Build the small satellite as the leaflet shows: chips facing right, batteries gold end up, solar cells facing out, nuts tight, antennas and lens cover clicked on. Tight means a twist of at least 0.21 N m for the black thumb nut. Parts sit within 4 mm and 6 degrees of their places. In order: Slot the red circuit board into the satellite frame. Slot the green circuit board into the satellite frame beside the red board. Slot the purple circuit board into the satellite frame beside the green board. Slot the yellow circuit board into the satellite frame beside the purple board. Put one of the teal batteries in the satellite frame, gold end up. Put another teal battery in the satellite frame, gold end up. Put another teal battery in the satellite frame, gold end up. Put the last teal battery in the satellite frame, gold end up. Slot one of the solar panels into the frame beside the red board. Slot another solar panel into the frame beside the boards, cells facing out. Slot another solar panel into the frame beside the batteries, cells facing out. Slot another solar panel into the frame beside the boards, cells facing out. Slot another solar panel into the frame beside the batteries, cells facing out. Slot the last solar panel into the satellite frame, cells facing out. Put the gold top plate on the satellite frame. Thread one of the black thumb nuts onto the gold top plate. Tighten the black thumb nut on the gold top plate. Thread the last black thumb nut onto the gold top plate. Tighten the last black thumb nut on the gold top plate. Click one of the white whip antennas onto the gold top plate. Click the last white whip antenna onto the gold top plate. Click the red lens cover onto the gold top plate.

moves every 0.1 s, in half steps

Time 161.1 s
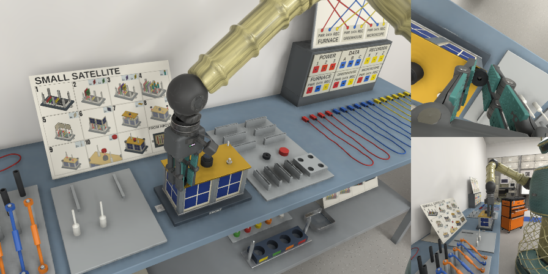C535 R495646407500600500418500443022e582523459

R502506499500608500500
R502506499501608497500e486460452
R502506499501606497500
R502506499502606499500e485460443
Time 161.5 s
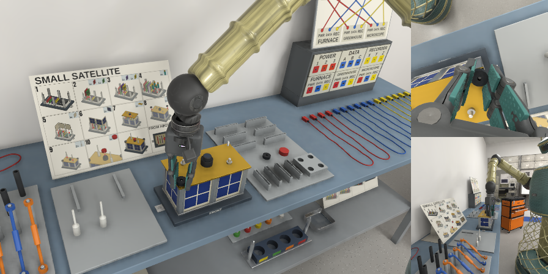C535 R495646407500600500402500521022e580514449

R502506499502608499500
R502506499501608497500
R502506499501608497500
R502506499502608499500
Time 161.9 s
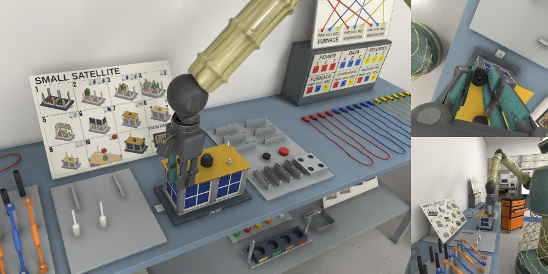C535 R495646407500600500448500586022e577505434

R502506499502608499500e482470426
R502506499501608497500
R502506499499606498500
R502506499502608499500
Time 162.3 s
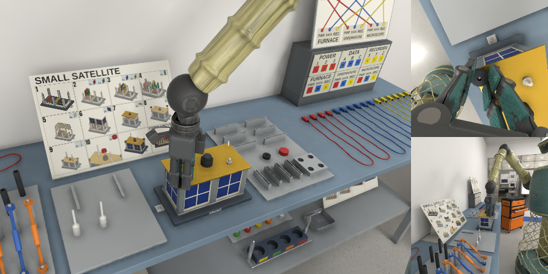C535 R495646407500600499527501596022e574498419

R502506499502608499500
R502506499502606499500
R502506499502602499500
R502508499502598499500e485500439
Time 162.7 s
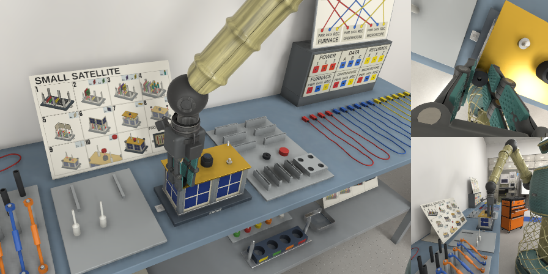C535 R495646407500600500588500548022e570495401

R502506499501594497500e489504464
R502506499499592498500e494504487
R502506499500592500500e495504496
R502506499500594500500e496504505
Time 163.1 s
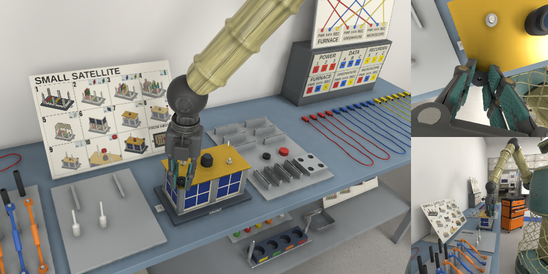C535 R495646407500600500598500480022e569495396

R502506499500586500500e496504500
R502506499500550500500
R502506499500516500500
hold
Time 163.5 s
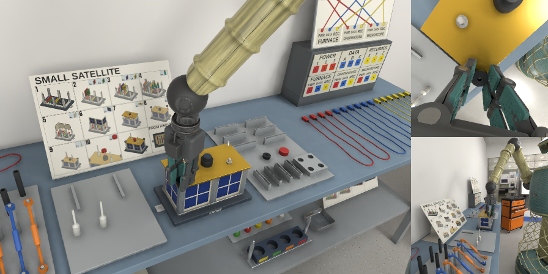C535 R495646407500600500583500444022e569494396

hold
R502506499499500498513
hold
hold
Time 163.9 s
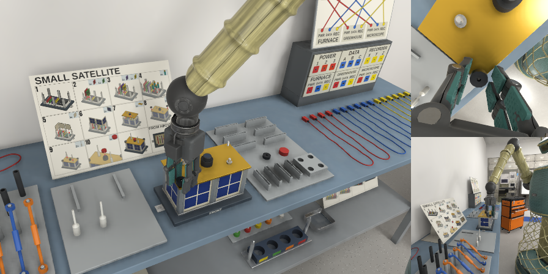C535 R495647407501600500582499443036e569495397

hold
R500498500501492502500
R500500500500454500500
R500500500500416500500e512506564
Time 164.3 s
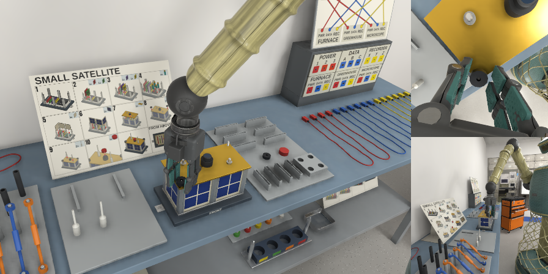C535 R495647407501600500594499465036e569495399

R498500501500400500500
R500500500500398500500
R501498497500398500500e514516579
R502500499500398500500
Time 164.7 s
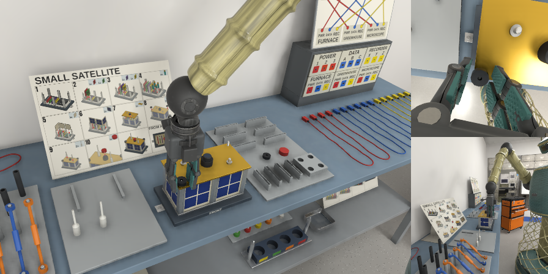C535 R495647407501600501595499533036e573498416

R499502503500398500500
R500500500499400498500
R499498498500400500500e516534577
R500500500498398501500
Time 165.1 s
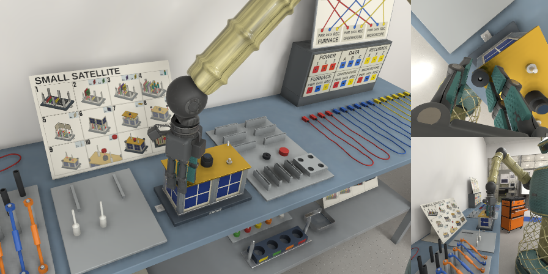C535 R495647407501600501535499594036e576504432

R501500502498398501500
R500500500500398500500
R501500497500398500500e510542560
R499500498500400500500
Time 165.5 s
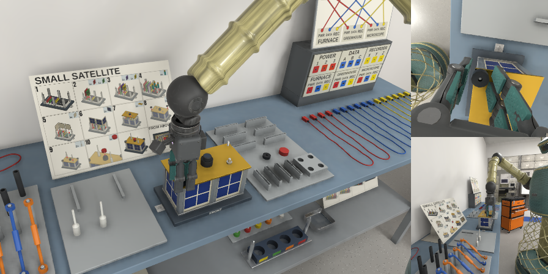C535 R495647407501600500458500591036e579512446

R501502502500400500500e511546555
R500502500500398500500
R499500498500398500500
R499498498500398500500e510542541
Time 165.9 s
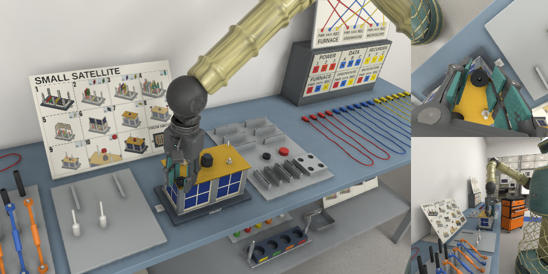C535 R495647407501600500406500535036e581521456

R502500499500398500500
R501502502500398500500e508540535
R500500500500398500500
R499500498500400500500e508536528
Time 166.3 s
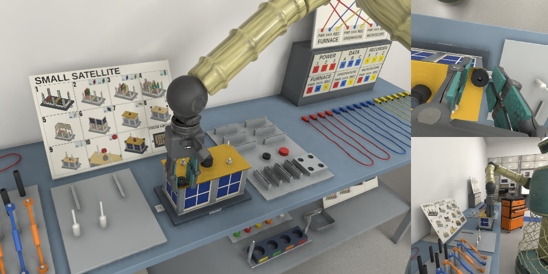C535 R495647407501600501409501458036e583530464

R501500497500398500500
R500500500500408500500e507530522
R500498500500446500500
hold
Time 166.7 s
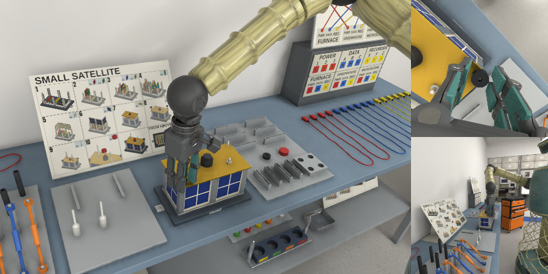C535 R495647407501600501443501418036e584536468

R499500498500498500500
R500500500500500500464
R500500500
hold
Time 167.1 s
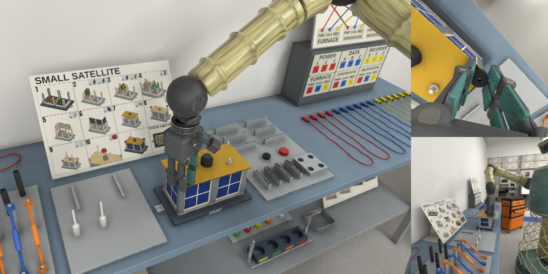C535 R495647407501600501443501418022e584536468

hold
R500500500500510500500
R500500500500548500500
R500500500500586500500e496474483
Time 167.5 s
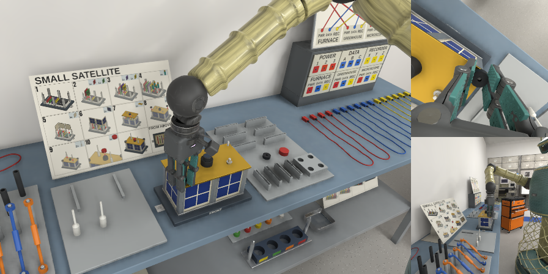C535 R495647407501600500425501434022e583535467

R500500500500602500500
R500500500500604500500e494466475
R500500500500602500500
R500500500500602500500e491464468
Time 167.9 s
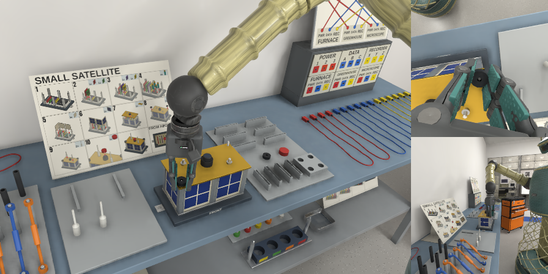C535 R495647407500600500400500507022e582527462

R502500499502602499500
R502500499502604499500e493460462
R502500499500604500500
R502500499500604500500
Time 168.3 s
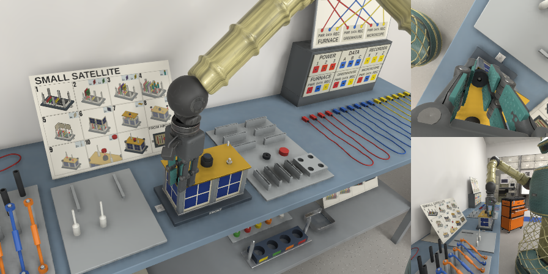C535 R495647407500600500435500576022e581519454

R502500499501602497500e487458449
R502500499501602497500
R502500499502604499500e487460442
R502500499502604499500
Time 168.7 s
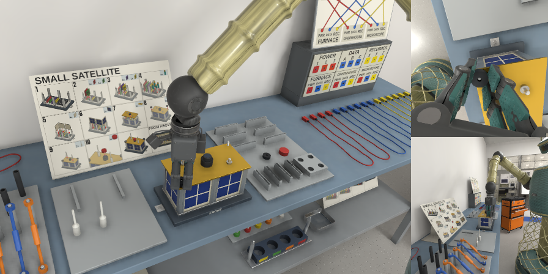C535 R495647407500600500509500600022e578509442

R502500499499602498500
R502500499501602497500
R502500499502602499500e484468427
R502502499502602499500
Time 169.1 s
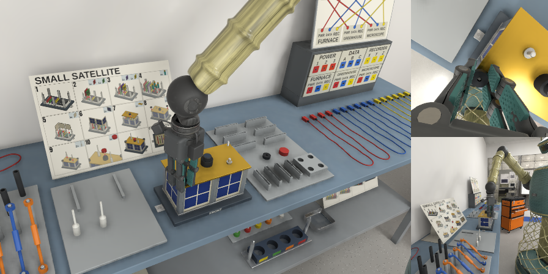C535 R495647407500600500577500564022e575502427

R502502499502604499500
R502502499502604499500e483478421
R502502499502602499500
R502502499502602499500
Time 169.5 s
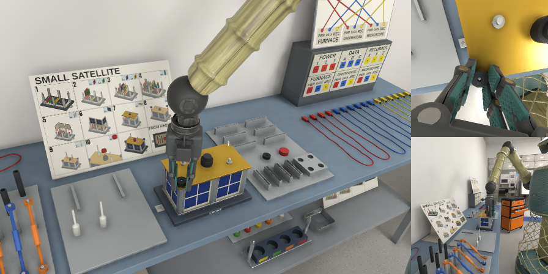C535 R495647407500600500599500490022e572497411

R502502499502602499500
R502502499502600499500e486496429
R502502499502596499500e491500460
R502502499500592500500e496502483
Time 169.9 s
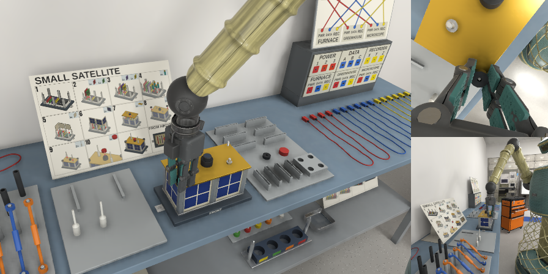C535 R495647407500600500565500424022e569495397

R502502499499590498500e498502497
R502502499499588498500e497502499
R502502499500568500500e499502506
R502502499500532500500
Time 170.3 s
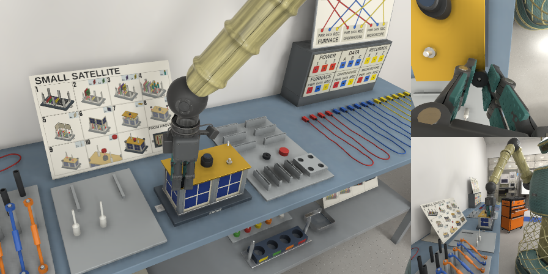C535 R495647407500600500515500401022e569495396

hold
hold
R502502499499498498514
hold
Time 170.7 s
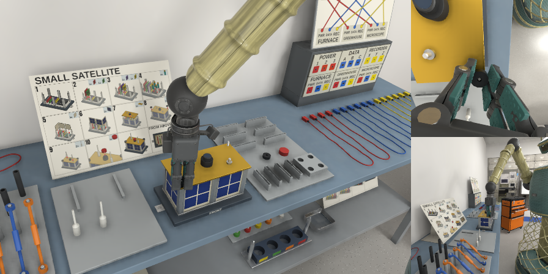C535 R495647407501600500514500401027e569495397

hold
hold
R499498498500492500500
R500498500500456500500
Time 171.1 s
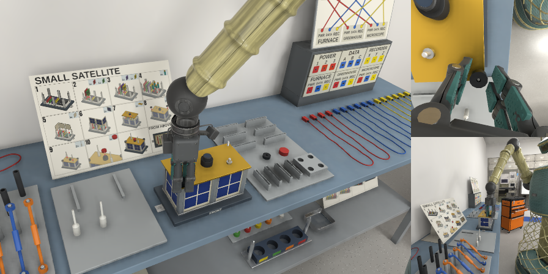C535 R495647407501600500521500402036e569495397

R500500500500416500500e511504562
R500500500500398500500
R498500501500394500500e515514580
R500500500500394500500
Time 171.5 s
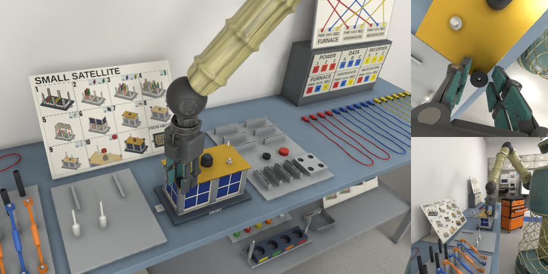C535 R495647407501600501583500445036e572497412

R500500500498396501500
R500498500498396501500e515526580
R500500500500396500500
R500500500500396500500e514534574
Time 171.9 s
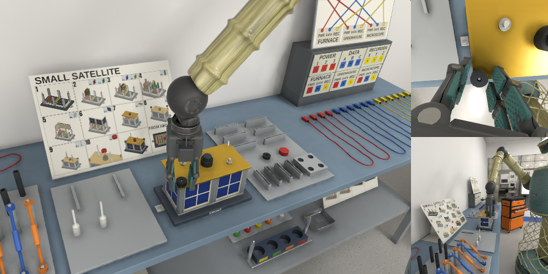C535 R495647407500600500599500512036e575502429

R501500497500396500500
R500500500500396500500e513540570
R500500500500396500500
R500500500500396500500e512546564
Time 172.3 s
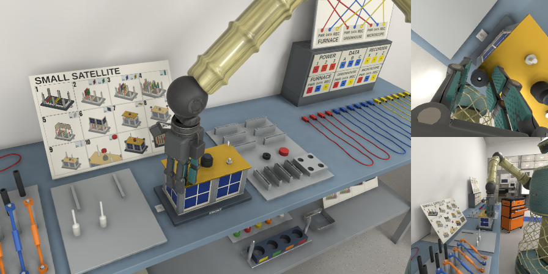C535 R495647407500600500552499585036e578511444

R500500500500396500500
R500500500500396500500e512546552
R502500499500396500500
R502500499500396500500e508544542
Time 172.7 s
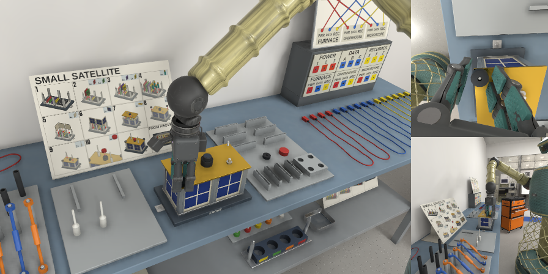C535 R495647407500600500474500597036e581521456

R499500498500396500500
R500502500500396500500e506542536
R500500500500396500500
R500500500500396500500e507538529
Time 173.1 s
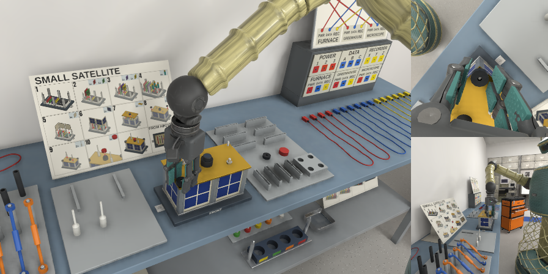C535 R495647407501600500413500549036e583529463

R499500498500396500500
R500500500500396500500e506536525
R500500500500396500500
R502500499500396500500e506534520
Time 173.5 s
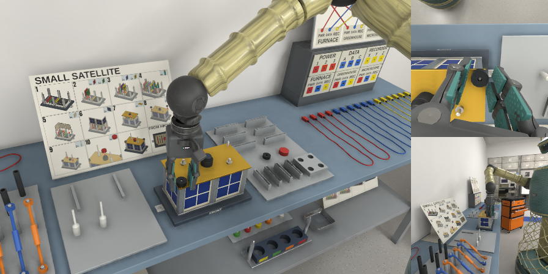C535 R495647407501600500404501471036e584537469

R500500500500402500500
R500502500500440500500
R499500498500480500500
R501498497500496500500
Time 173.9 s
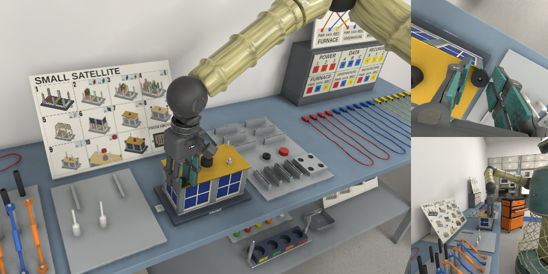C535 R495647407501600500421501438036e584541471

R500498500500500500464
R500500500
hold
hold
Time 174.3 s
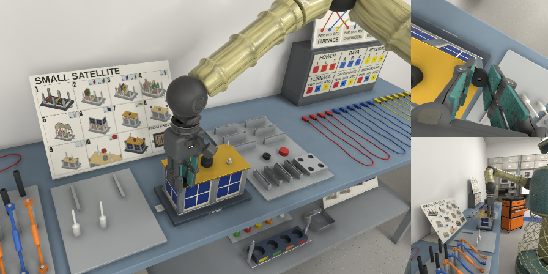C535 R495647407501600500421501438023e584541471

R500500500500508500500
R500500500500544500500e499496498
R500500500500584500500
R500500500500602500500e496470483
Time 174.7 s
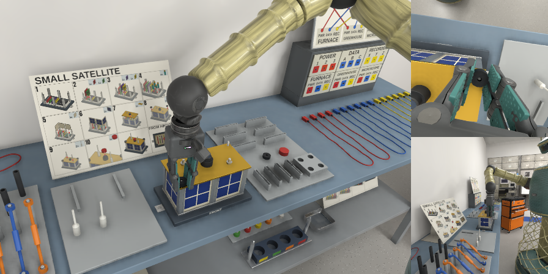C535 R495647407500600500403500477023e584539470

R502500499500604500500
R502500499500604500500e495466477
R502500499502606499500
R502500499501604497500e492466472
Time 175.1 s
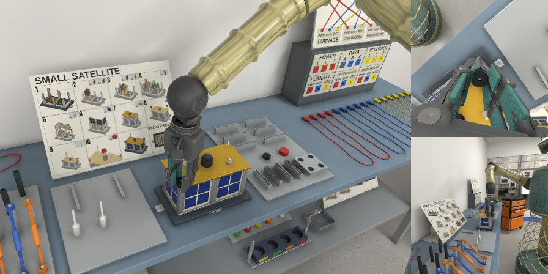C535 R495647407500600500416500554023e583531465

R502500499499604498500e493468474
R502500499500606500500e492464469
R502500499502606499500
R502500499501604497500e490458459
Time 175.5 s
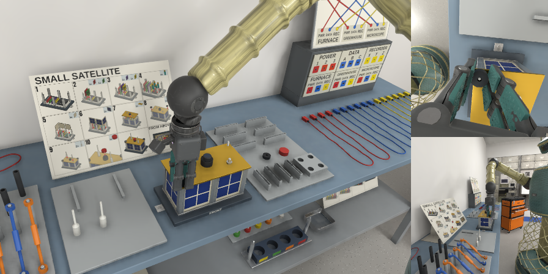C535 R495647407500600500481500598023e581523458

R502500499501604497500e490460459
R502500499502604499500
R502500499502604499500e488456448
R502500499502604499500
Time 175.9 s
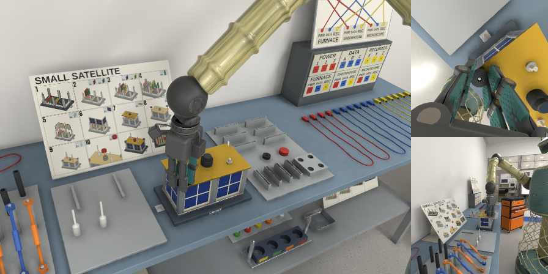C535 R495647407500600500557500582023e579514448

R502500499500606500500e486458438
R502500499500606500500
R502500499502604499500e485464431
R502500499502604499500
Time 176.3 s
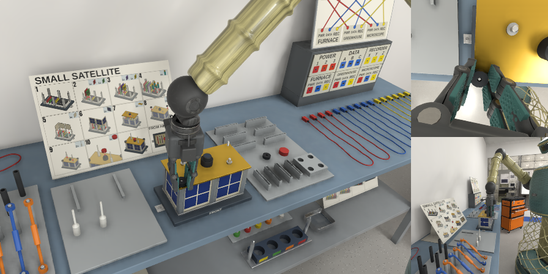C535 R495647407500600500597500526023e576505434

R502502499502604499500
R502502499502604499500e484472423
R502502499502604499500
R502502499502604499500
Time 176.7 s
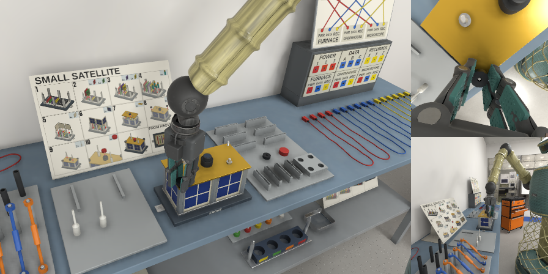C535 R495647407500600500580500440023e573498418

R502502499501604497500e483484421
R502502499501604497500
R502502499502598499500e486492426
R502502499502560499500
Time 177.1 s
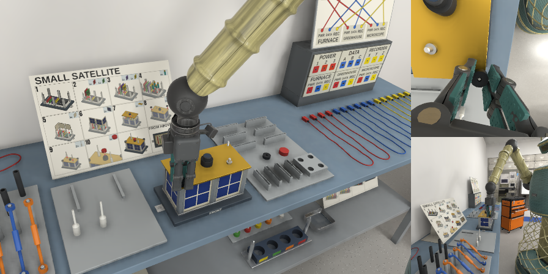C535 R495647407500600500519500402023e570495402

R502502499502520499500
hold
hold
R502502499500498500513
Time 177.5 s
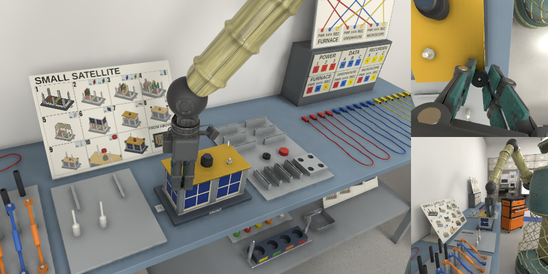C535 R495647407500600500515500401024e570495399

hold
hold
hold
R499498498502476499500
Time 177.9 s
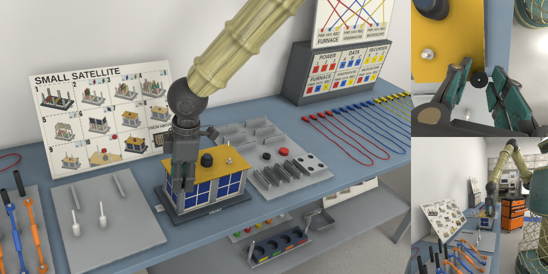C535 R495648407500600500518500402036e570495400

R500498500502432499500
R500500500500404500500e511510573
R501500502497396499500
R499500503499396498500
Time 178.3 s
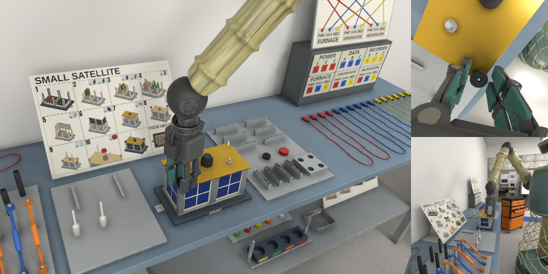C535 R496648407501600500578499438036e572497413

R499500498500396500500e513522577
R501498497500396500500
R501500502498396501500e516530577
R501500502498396501500e516536577
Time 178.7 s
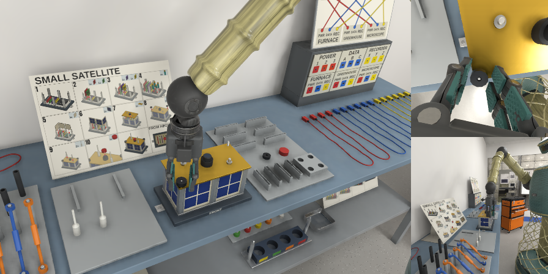C535 R495648407500600500599500513036e575503429

R500500500500396500500
R499500498500396500500e512540568
R499500498500396500500
R500500500500394500500e512546564
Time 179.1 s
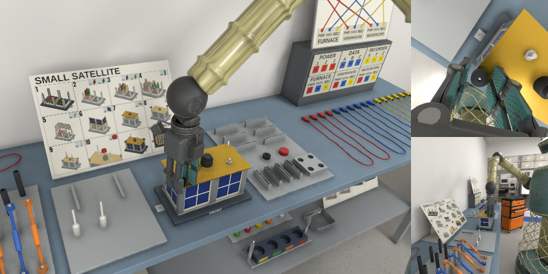C535 R495647407501600500559499581036e578511444

R500500500500394500500
R500500500500396500500e512544552
R502500499500396500500
R502502499500396500500e509544544
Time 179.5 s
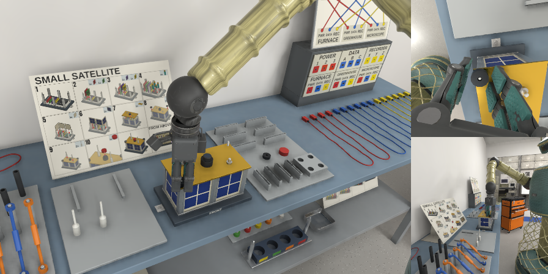C535 R495647407501600500483500598036e581521455

R500500500500396500500
R500500500500396500500e508542535
R499500498500394500500
R500500500500396500500e508540531
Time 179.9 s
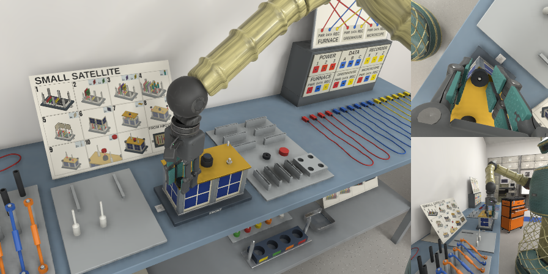C535 R495647407501600500417500556036e582530463

R500500500500396500500
R500500500500396500500e506536525
R500500500500396500500
R501500497500396500500e506532520
